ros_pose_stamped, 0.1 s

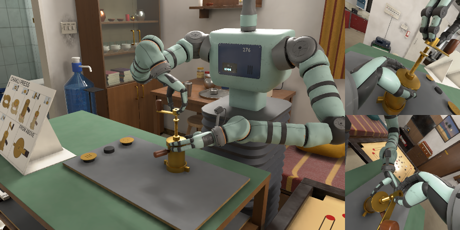R 489 -2 220, 2 -1 -100, -5 100 -2, 14, tips 13 25 104, 20 50 105, 5 52 105. L 488 6 108, 17 -94 -31, -98 -18 0, 60, tips 13 -3 105, 21 -76 105, 5 -76 105. Base. Camera 1152 536 494, -73 -61 -32, -64 77 -1
right_pose: {position: {x: 0.4885, y: -0.0021, z: 0.2196}, orientation: {x: -0.026, y: 1.000, z: -0.007, w: 0.011}}
right_gripper: {position: 0.0136}
right_thumb: {thumb_x: 0.0126, thumb_y: 0.0249, thumb_z: 0.1042}
right_index: {index_x: 0.0205, index_y: 0.0504, index_z: 0.1045}
right_middle: {middle_x: 0.0054, middle_y: 0.0518, middle_z: 0.1054}
left_pose: {position: {x: 0.4883, y: 0.0055, z: 0.1080}, orientation: {x: 0.620, y: -0.519, z: 0.452, w: 0.377}}
left_gripper: {position: 0.0604}
left_thumb: {thumb_x: 0.0130, thumb_y: -0.0028, thumb_z: 0.1048}
left_index: {index_x: 0.0208, index_y: -0.0756, index_z: 0.1053}
left_middle: {middle_x: 0.0055, middle_y: -0.0760, middle_z: 0.1050}
base: {forward: 0.0000, left: 0.0000, turn_left: 0.000}

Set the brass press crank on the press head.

right_pose: {position: {x: 0.4876, y: -0.0021, z: 0.2151}, orientation: {x: -0.026, y: 1.000, z: -0.009, w: 0.011}}
right_gripper: {position: 0.0002}
right_thumb: {thumb_x: 0.0140, thumb_y: 0.0419, thumb_z: 0.0984}
right_index: {index_x: 0.0192, index_y: 0.0443, index_z: 0.1028}
right_middle: {middle_x: 0.0049, middle_y: 0.0432, middle_z: 0.1016}
left_pose: {position: {x: 0.4881, y: 0.0055, z: 0.1079}, orientation: {x: 0.620, y: -0.518, z: 0.452, w: 0.377}}
left_gripper: {position: 0.0455}
left_thumb: {thumb_x: 0.0138, thumb_y: -0.0206, thumb_z: 0.1040}
left_index: {index_x: 0.0195, index_y: -0.0643, index_z: 0.1052}
left_middle: {middle_x: 0.0055, middle_y: -0.0691, middle_z: 0.1043}
base: {forward: 0.0000, left: -0.0001, turn_left: 0.000}
